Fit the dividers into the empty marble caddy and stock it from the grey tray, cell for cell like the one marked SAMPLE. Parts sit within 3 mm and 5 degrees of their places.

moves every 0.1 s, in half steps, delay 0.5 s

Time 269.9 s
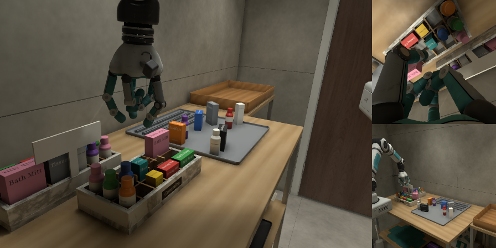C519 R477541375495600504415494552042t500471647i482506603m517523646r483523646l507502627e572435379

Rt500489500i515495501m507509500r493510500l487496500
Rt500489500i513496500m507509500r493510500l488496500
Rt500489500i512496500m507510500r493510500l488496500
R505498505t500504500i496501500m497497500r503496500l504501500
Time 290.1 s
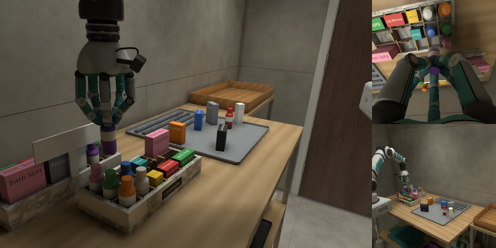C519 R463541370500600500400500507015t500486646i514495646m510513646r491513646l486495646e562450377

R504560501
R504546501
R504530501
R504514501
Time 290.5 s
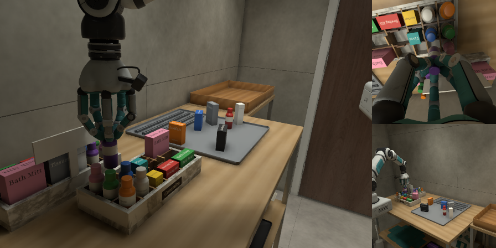C519 R464553370501600499400501506015t500486646i514495646m510513646r491513646l486495646e559454377

Rt500514492i479507486m485483487r513482487
hold
hold
Rt500507496i489504494m492491494r507491494l511503494
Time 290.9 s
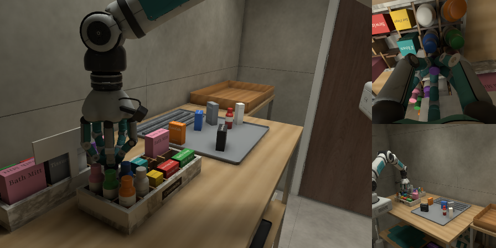C519 R464564370501600499400501506015t500486646i514495646m510513646r491513646l486495646e557459377

Rt500500499i499500500m500499500r501500500l501500500
Rt500499500i501500500m501500500r500501500l499500500
Rm500501500
Rt500500499i501500499m500501499r500500499l500500499
Rt500499499m500501499r499501499l499500499
Rt500497500i503499500m502503500r498503500l497499500
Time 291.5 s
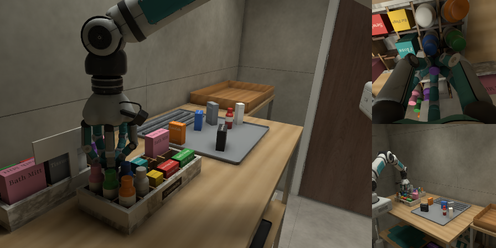C519 R464565370500600499400500506017t500485646i515495646m510514646r490514646l485495647e557459377

Rt500497500i503499500m502503500r498503500l497499500
R502498500m501502500r499502500l497499500
Rt500498500r499500500
Rm500499500
Rt500499501
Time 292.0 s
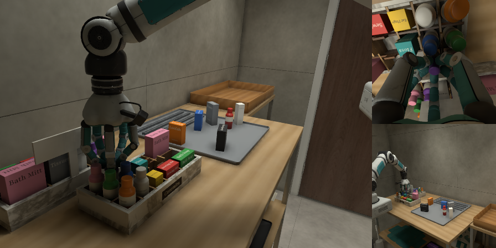C519 R464565370500600499400500506020t500483646i517494646m511515646r489515646l484495646e557459377

Ri500500501r500500501
Rm500500501
hold
R503490503t500496500i504499500m502503501r498503500l496499501
R503476503t500492500i507498500m504506500r496506500l493498501
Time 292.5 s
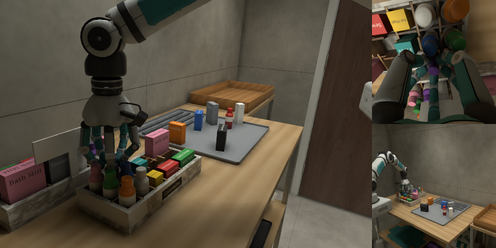C519 R464565370500600499400500506026t500479647i520493647m512517646r487517647l480493646e556459377

R502462500t500490500i510497500m506508500r494508500l490497501
R502454500l493498500
R511456513
R525464533500498500500
R543476558500496500500
R560490581500494500500
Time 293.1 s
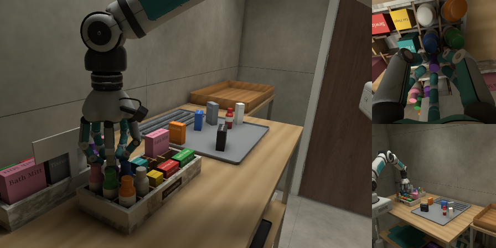C519 R464561370500600499400500506039t500472647i525492647m516522647r484522647l475492647e558457377

R570498596500494500500
R573500601500492500500
R573500603500490500500
R573502603500490500500
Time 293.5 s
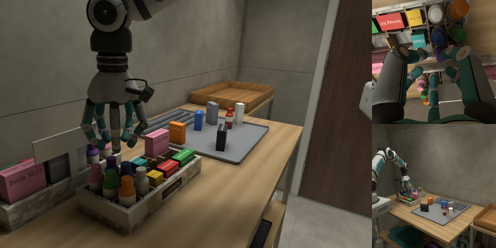C519 R469554377500600499400500504047t500469647i530490647m519525647r481526647l471491647e562449381

R575502602500490498500
R575500602502490499500
R573500603502490500500
R573502603500490500500
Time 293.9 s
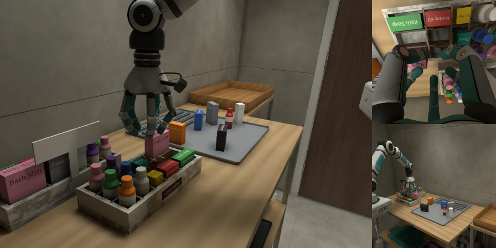C519 R484554399500600499400500498047t500469647i530490647m519525647r481526647l471490647e571437390

R575502604500490498500
R575500604502490499500
R575500602502490500500
R573502601500490500500
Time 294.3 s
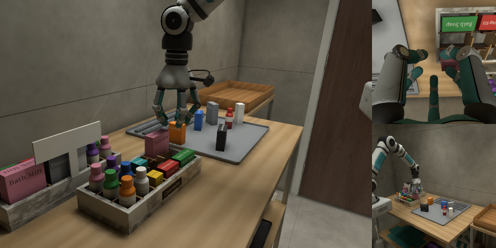C519 R500555421500600499400499491047t500469647i530490647m519526647r481526647l471490647e579431399

R573502603500490498500
R573502603502490499500
R575502602502490500500
R575500602502490500500
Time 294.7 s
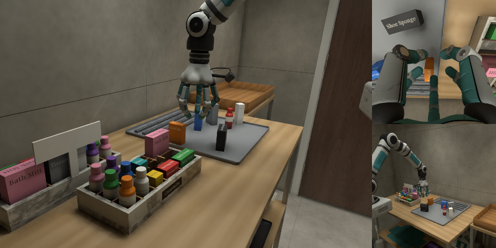C519 R516555444500600499401499483047t500469647i530490647m519526647r481526647l471490647e586428409

R573500601500490498500
R573502601500492498500
R572502599502492500500
R569502594502492500500
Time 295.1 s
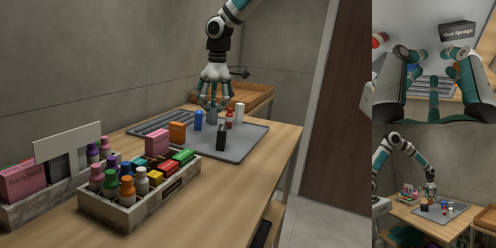C519 R531556466500600499403499475047t500469647i530490647m519526647r481526647l471490647e593428418

R559500583502494499500
R551500569502494499500
R540500554
R529500538500498500500
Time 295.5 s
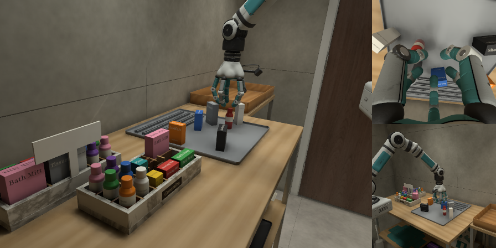C519 R547557489500600499405499468047t500469647i530490647m519526647r481526647l471490647e599430428

R519498523
R508498508
R502498500
hold
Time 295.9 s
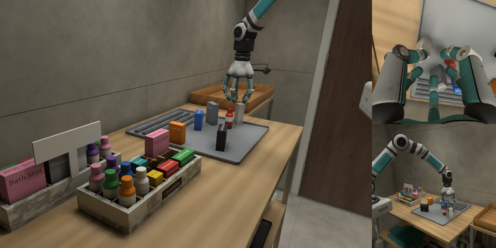C519 R558557505500600500407500464047t500469647i530490647m519526647r481526647l471490647e603434436

hold
hold
hold
R501498496
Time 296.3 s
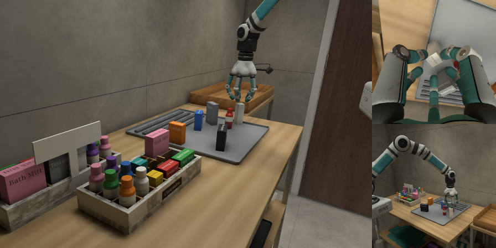C519 R561557508500600499407500464047t500469647i530490647m519526647r481526647l471490647e604435438

R500498494
hold
R500498498
hold
R502502499
R502514499500504500500
R500528498500508500500
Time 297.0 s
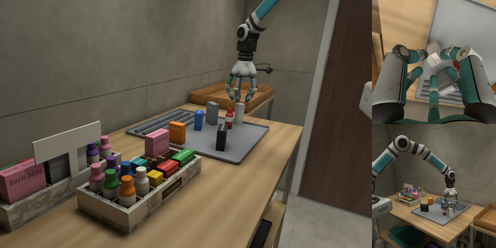C519 R561557508500600500407500464047t500469647i530490647m519526647r481526647l471490647e604435437

R500532498
R500526498
R502514499
R502504499
hold
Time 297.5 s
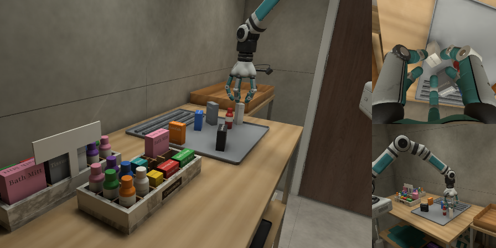C519 R561560508500600499406500466047t500469647i530490647m519526647r481526647l471490647e603436439

hold
Rt500504500i496501500m497497500r503497500l504501500
Rt500506500i495502500m496495500r503496500l505502500
Ri495502500r503495500l505502500
